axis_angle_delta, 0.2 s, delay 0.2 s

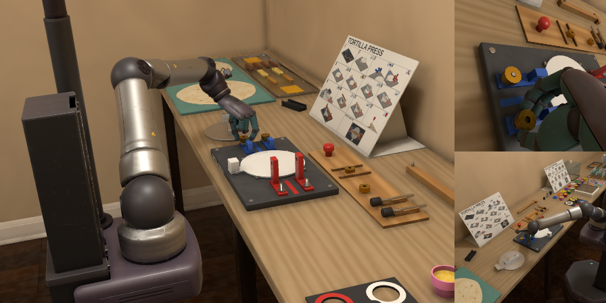R 407 486 51, 0 0 -100, 75 -66 0, 22, tips 11 27 124, 24 65 125, 6 63 124, -10 40 60, -22 40 54. Base. Camera -15 -1067 682, 21 90 -39, 96 -26 -7

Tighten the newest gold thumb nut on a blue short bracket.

position: 0.1 -0.1 0.1; rotation: 0.00 0.01 1.00 50.4; gripper: 2.8; thumb: 0.2 -0.3 0.0; index: 0.0 0.4 0.0; middle: 0.0 0.4 0.0; ring: 0.0 0.0 0.0; little: 0.1 0.0 -0.1
base: 0.0 0.0 0.0
